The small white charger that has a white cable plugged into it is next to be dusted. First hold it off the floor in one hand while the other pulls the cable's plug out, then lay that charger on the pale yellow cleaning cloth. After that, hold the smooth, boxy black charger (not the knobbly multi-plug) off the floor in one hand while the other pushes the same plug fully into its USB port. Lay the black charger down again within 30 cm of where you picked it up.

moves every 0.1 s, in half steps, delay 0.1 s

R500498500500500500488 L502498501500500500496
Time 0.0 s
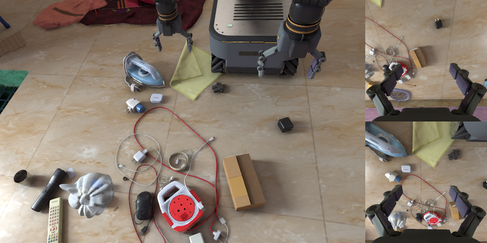C556 R475658440500600500599500483106e491578517 L553624365500600500599500483106e586552438

R493492490496502502500 L510498500504494505500
R483486470492506504477 L523500499512484511492
R464474441484510508500 L544502498520472520500
R449462415477514511482 L561504495530458527494
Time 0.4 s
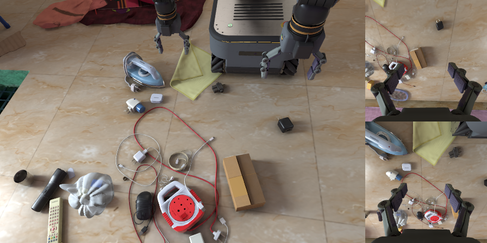C556 R473657436499600497598501480083e490578515 L555624364495600505599505490098e589552436

R437452396472516514500 L568502498535446533500
R432446387469518515482 L567496500535438536496
R428442382468520516500 L559494511534432535500
R428442379468520516500 L549496524533428532500
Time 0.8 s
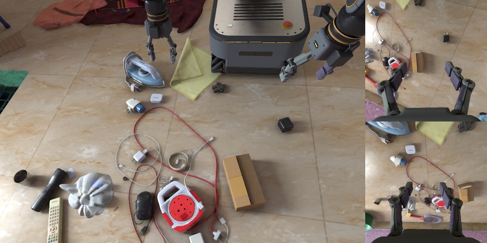C556 R462649419490598482595504471060e486578507 L566625364473594518594523524090e601552431

R428442379466520515500 L540500537531426528500
R427442381466520515500 L535500546531424525500
R427440381466520515500 L532496551531424523500
R427438381465520517500 L531492553529422521500
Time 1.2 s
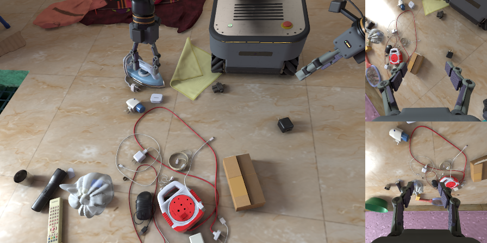C556 R450640399480592466591505459060e483576496 L572625370451586517571528565090e612564440

R427436381465520517500 L530490554529422521500
R427436384465520517500 L527490555528422523500
R429436385466520515500 L524492558528424523500
R431436389466520515500 L522496558528424523500
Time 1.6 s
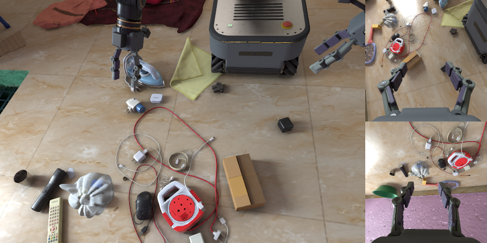C556 R438630379468582453585504448060e482572483 L577623378436577504533522592090e623575457

R438442399468518513500 L522496558528424523500
R449450417474514511500 L523496557529424521500
R464464444481508509500 L521494548527432520500
R483478470489504504500 L517492540522444517500
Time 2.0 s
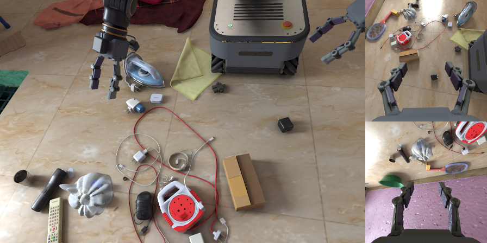C556 R429622365459572445580500441060e482566471 L580622387430570487490508599090e633579475

L513494527515462514500
L508496516
hold
hold
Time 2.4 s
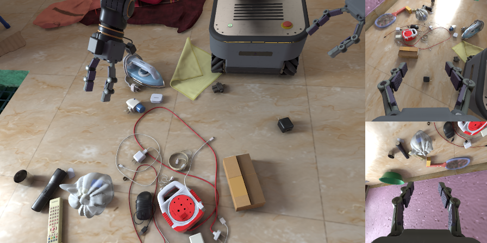C556 R428621363458571443580500440060e482565470 L582622390428567480473500596090e637579482

hold
hold
hold
R500496503
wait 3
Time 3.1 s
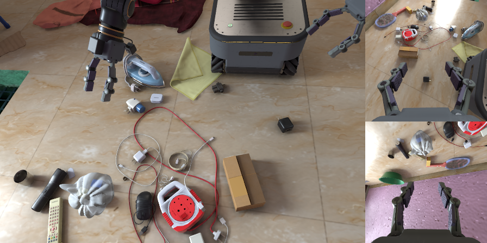C556 R428621363458571443580500440060e482565470 L582622390428567480473500596090e637579482

hold
R500500503 L499500502
R500504503e501504496 L499506502e498508496
R500514503e501512496 L499514502e498516496
R499522502e502524494 L502524501e498526496
R500532500e502532494 L502532501e498536496
R500540500e502542494 L502540501e499544494
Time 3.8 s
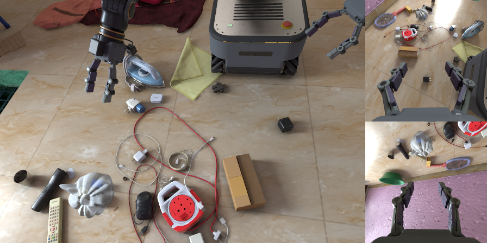C556 R428624363458571443580500440060e482568470 L582625390428567480473500596090e637583482

R502548501e502548494 L500550500e498552496
R502558501e502552494 L500558500e496556495
R502564501e503552492 L500566500e494558495
R502564501e503552492 L502566501e495558496
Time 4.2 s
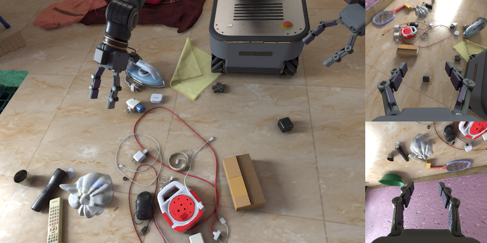C556 R428631363458571443580500440060e482575470 L582632390428567480473500596090e637589482

R500558503e502552494 L500560503e497556498
R500554503e501552496 L500554503e498554496
R499552502e501552496 L499552502e498554496
R499552502e501552496 L500554500e498556496
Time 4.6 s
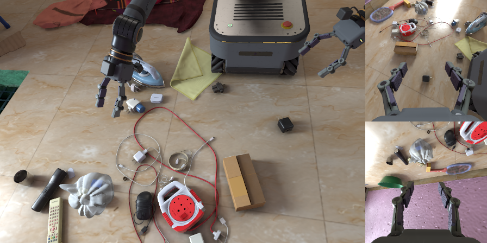C556 R428642363458571443580500440060e482586470 L582643390428567480473500596090e637600482

R500554500e502552494 L500556500e498556496
R502552501e501554496 L500554500e498556496
R502554501e501554496 L502554501e498556496
R502552501e501554496 L502552501e500556497
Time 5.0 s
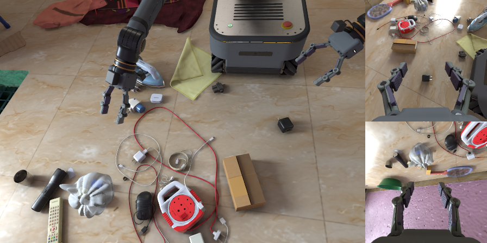C556 R428652363458571443580500440060e482595469 L582652390428567480473500596090e636609482

R500552503e501554496 L502552501e500556497
R499552502e501552496 L499554502e498556496
R499552502e501552496 L499554502e498556496
R500552500e501554496 L500554500e498556496
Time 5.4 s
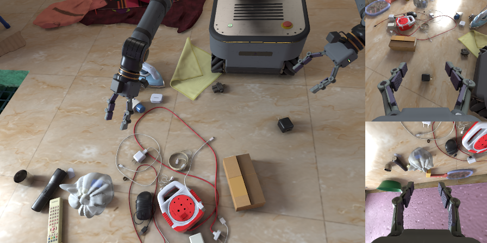C556 R428661363458571443580500440060e482604469 L582661390428567480473500596090e636618482

R502554501e501554496 L500554500e498556496
R502552501e502554497 L500554500e498556496
R502552501e502554497 L502554501e500556497
R502554501e501554496 L502556501e500556497
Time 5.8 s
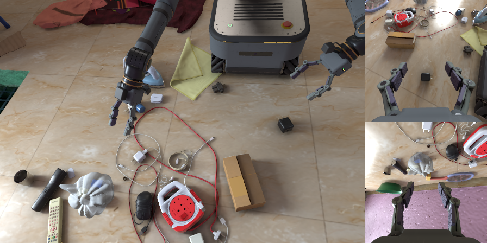C556 R428670363458571443580500440060e482613469 L582670390428567480473500596090e636627482

R502554501e501554496 L502554501e500556497
R499552502e501554496 L500552500e500556497
R499552502e501554496 L500552500e498556496
R499552502e501554496 L500554500e497556498
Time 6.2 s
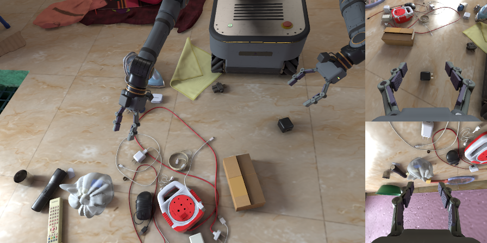C556 R428679363458571443580500440060e482622469 L582679390428567480473500596090e636636482

R502554501e501554496 L499556502e497556498
R502554501e501554496 L499556502e497556498
R502554501e501554496 L499554502e498556499
R500552500e501554496 L502552501e500556497
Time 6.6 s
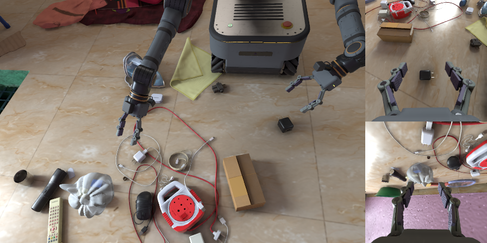C556 R428686363458571443580500440060e482628469 L582687390428567480473500596090e636643482

R500552500e501554496 L502552501e500556497
R500554500e501554496 L502554501e500556497
R500552503e501554498 L500554500e500556497
R500552503e501554498 L500554500e498554496
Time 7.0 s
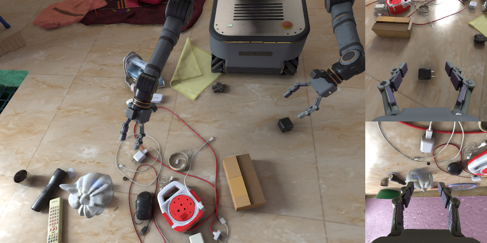C556 R428697363458571443580500440060e482640469 L582697391428567480473500596090e636654482

R500550500e501552498 L500552500e498554496
R500550500e500552497 L500550500e500554497
R500546500e501554498 L500546500e501554498
R502538501e499554502 L500540500e501552498
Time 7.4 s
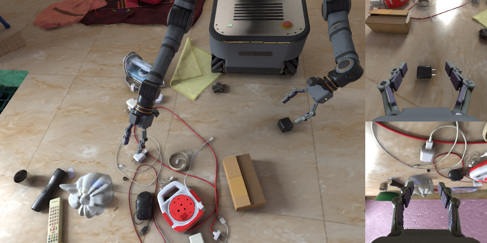C556 R428705363458571443580500440060e482649469 L582706390428567480473500596090e637663482

R499530502e499544502 L500532500e501542498
R499520502e500528500 L500522500e501530498
R500510500
hold
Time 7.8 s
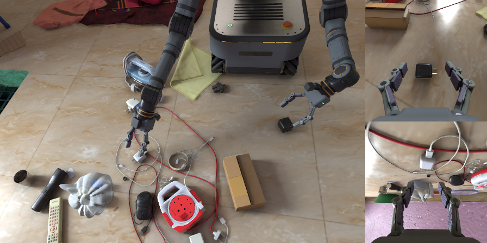C556 R428710363458571443580500440060e482655470 L582711390428567480473500596090e637669482

hold
hold
R502514501500508500496 L499522502500500500497
R504530501500516500500 L496542502
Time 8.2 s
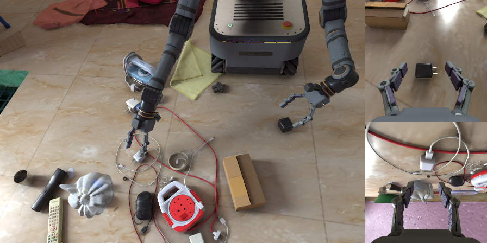C556 R428711363458571443580500440060e482655470 L582711390428567480473500596090e637669482

R506550502500522500500 L496562502502498501500
R505562504500522500500 L497566500
R504562501499516502500 L498562499
R502556501 L500552500
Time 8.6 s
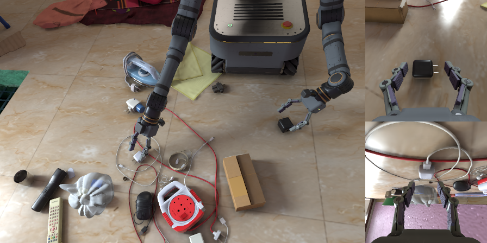C556 R428720363451571449572500431056e485652463 L581722390428566480473499596087e634670481

R504536501 L500534500
R503518502
L500506500
R500498503501500498460 L500502500500500497460
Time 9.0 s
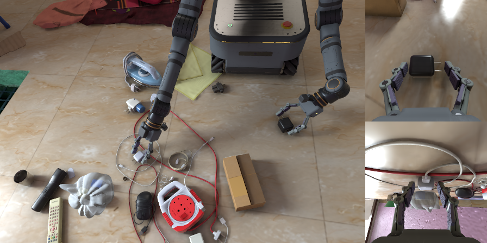C556 R429725363450570449571500430056e486648459 L581726390428566480473500596087e632670480

R499498502501500498460 L500500500500500497460
R499498502500500500460 L500498500500500500460
hold
R500498503500500500460
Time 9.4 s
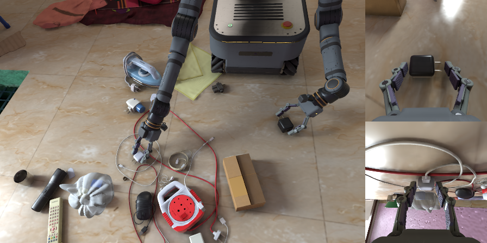C556 R428725363450571450571500430037e486648459 L581727390428567480473500596087e632670480

R502496501500500500463
hold
hold
L500500500500500500460
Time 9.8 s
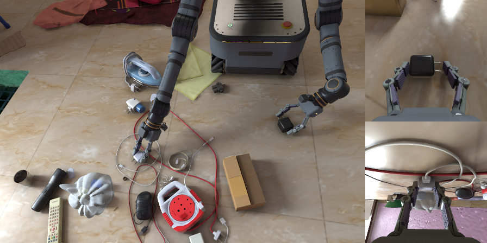C556 R429725363450571450571500430036e486648459 L581727390428567480473499596070e632670480

L500500500500500500460
L500500500500500500490
R500498503 L500500500500500500490
L500500500500500500490
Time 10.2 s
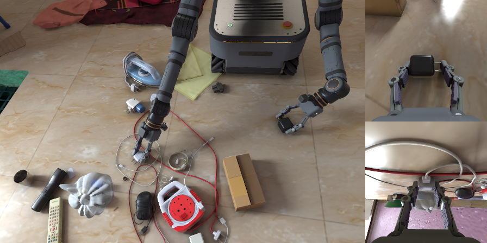C556 R429725363450571450571500430036e486648459 L581727390428567480473499596069e632670480

hold
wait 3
R502480504 L504478498
R504462511 L508454493500502500500
R511448523500498500500 L522428477500510503500
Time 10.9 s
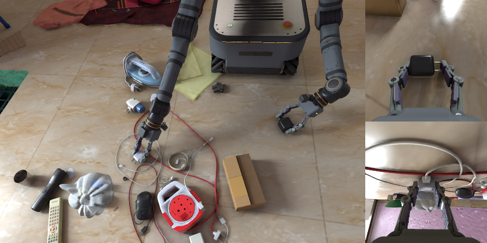C556 R429723364450571450571500430036e486651462 L582724390428567480473499596069e633670480

R516448532500496500500 L534418461503522510500
R522460544500492500500 L544422443506532515500
R526474552500490500500 L549430434510540517500
R529486559500490500500 L541444431510542517500
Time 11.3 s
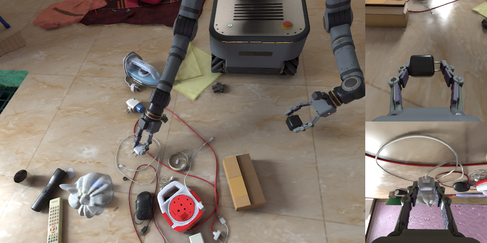C556 R432716370452571448573500432036e486659475 L588712383422562493488495599069e639666467

R528492560500490500500 L526452435510544517500
R529496561498490499500 L492464447509544514500
R528498563498490499500 L454472461508546509500
R528498563500490500500 L411486482503542500500
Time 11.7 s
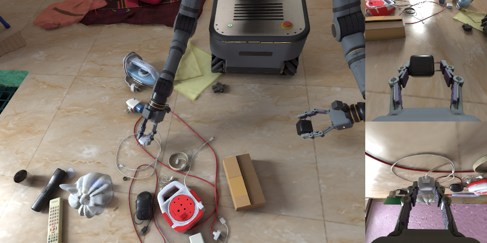C556 R436715380455571445577500436036e485664489 L589706373418554517513490599069e632654442

R529498561500490500500 L383496500499538492500
R528498560500488500500 L366508516494532488500
R528498560500488500500 L362514525491526488500
R528498560500488500500 L363520533490522490500
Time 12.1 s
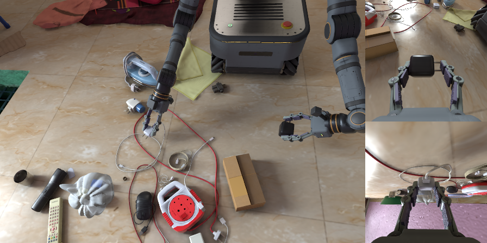C556 R441715390459571443581500441036e483666501 L569707374425559532532490594069e617646432

R528498560500490500500 L367524541490518493500
R526506559500490500500 L370528548490514493500
R523516552500492500500 L373534553489512494500
R517534538500494500500 L377540558486508495500
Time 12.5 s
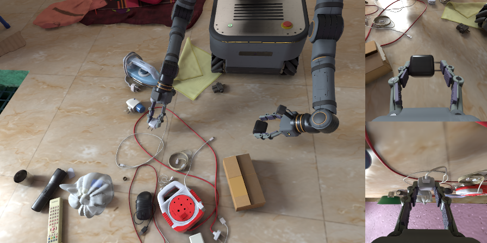C556 R445716400462571441584500446036e481665513 L547711381431563536541493591069e604647435

R509544522 L384544559484506498500
R503546510 L410554558
R502540504 L440560550490502500500
R502526501 L471558536
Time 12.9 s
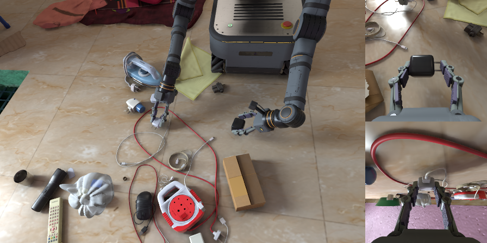C556 R447723402463571440585500447036e484666515 L531720390433567533544499590069e595650441

R500512500500500500520 L489550522497500500519
L498530509
hold
hold
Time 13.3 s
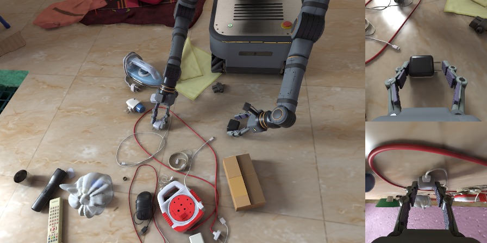C556 R447725402463571440585500447051e484666514 L530727392433567532544500590088e595648439

hold
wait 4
L500498503
L500496503
R500498497
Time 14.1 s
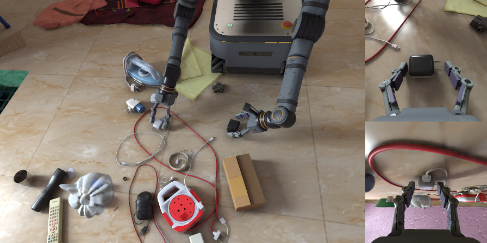C556 R447725402463571440585500447056e484666514 L530727392433567532544500590088e595648439

hold
hold
hold
hold
R500498500505500496500 L506476495
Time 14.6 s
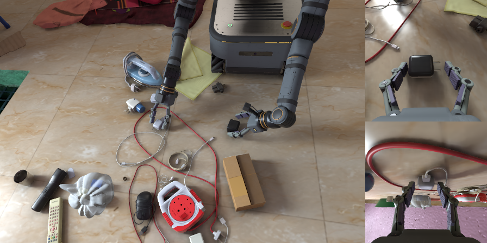C556 R446725402463571440585500447056e484666514 L530727393433567532544500590088e595649440

R500496500510500493500 L511452488
R498496499520500487500 L514422471497502500500
R498496499526500485500 L517408458495506504500
R498494499531498481500 L526410445489514512500
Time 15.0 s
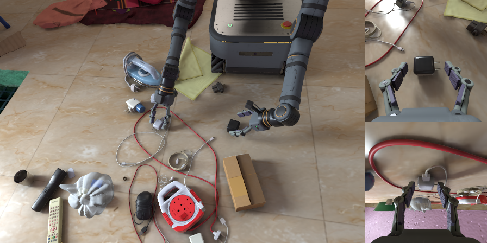C556 R446725402467578447585500447056e482666510 L531717389433567532544501590088e595652443

R498494499533498479500 L536424442483522520486
R498496499533498479500 L540436445477528525500
R500498497530500480500 L540440450472530524471
R500500497529500481500 L529440457467530521500
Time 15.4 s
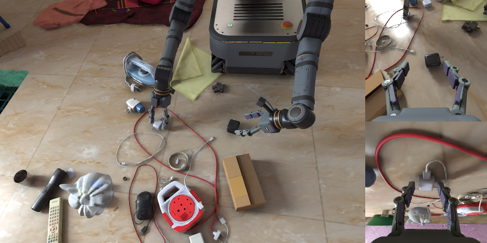C556 R446724401476589462585500448056e479664502 L537706379430563534555517582071e599646435

R500502500528500483500 L522440464464530518473
R500502500524500485500 L513440472464530515500
R500502500521500488500 L509440474462530514477
L507442478462528514500
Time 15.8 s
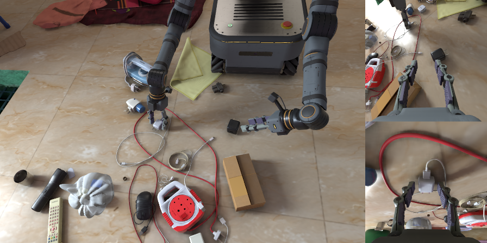C556 R446725401485596475585500448056e478662493 L540696374430564533565538566038e601643432

R500498500507500498460 L506440475462528514500
R500498500501500498460 L505440476461528516500
R500498500500500500460 L505438474461528516500
R500498500500500500460 L505440476461528516500
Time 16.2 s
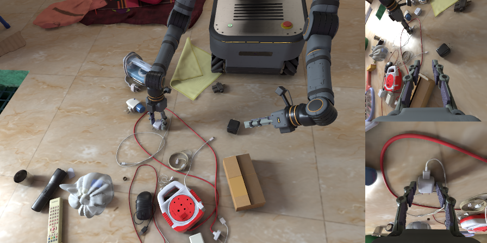C556 R446725401486597478585500448037e478662491 L541687370430565529570556545029e601642432

R500498500500500500463 L504440478462528514500
L503442480460528513500
L501440481460528513500
L501442481462528511500
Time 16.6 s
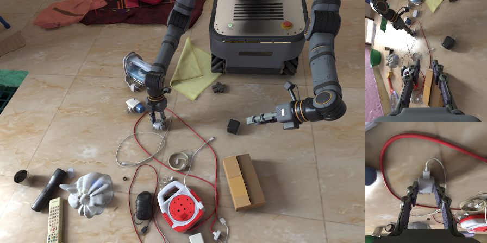C556 R446725401487597478585500448036e478662491 L542677366429566526570568520029e601641430

L501442481463526513500
L502450484469522512500
L502460487476518509500
L502476491485512506500
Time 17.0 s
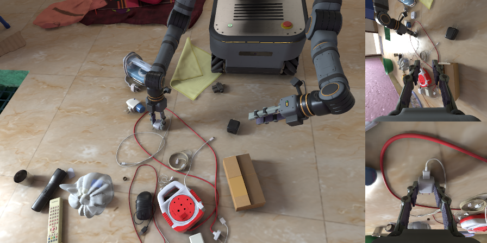C556 R446725401486597478585500448036e478662491 L542669363428566523567574497029e601639429

L501486496
hold
hold
hold
R500474500
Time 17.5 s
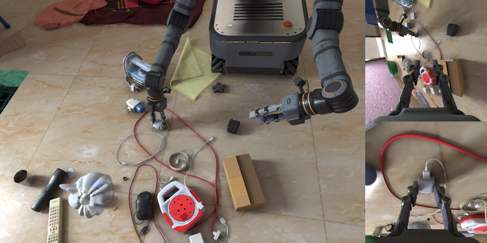C556 R446725401486597478585500448036e478662491 L542668362428566523566575493029e601638428

R505450496
R518418483500498493500
R534402471501498486500
R552392454501498476500
